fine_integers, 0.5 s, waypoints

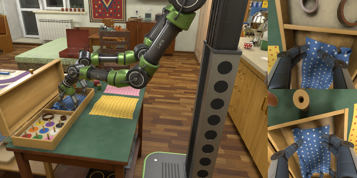R 679 -90 808, 0 0 -100, -99 14 0, 50, tips 0 -34 145, 12 33 147, -12 33 147. L 660 93 794, 0 0 -100, 100 -2 0, 25, tips 0 20 146, 12 -21 147, -12 -22 147. Base. Camera 178 1027 1371, 11 -90 -42, -99 -13 1
67906,-8979,80840,20541,-23729,-6,4960,0,-3379,14544,1152,3273,14653,-1151,3310,14691,66010,9337,79429,-22445,-21952,49,2458,0,2047,14586,1152,-2074,14694,-1152,-2170,14692,0,0,0

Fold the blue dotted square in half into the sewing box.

67888,-8987,80832,20569,-23715,11,5017,0,-3358,14550,1151,3260,14657,-1151,3343,14695,67025,9430,80145,-22446,-21956,45,3922,0,3089,14590,1151,-2992,14701,-1152,-3014,14695,12,3,0
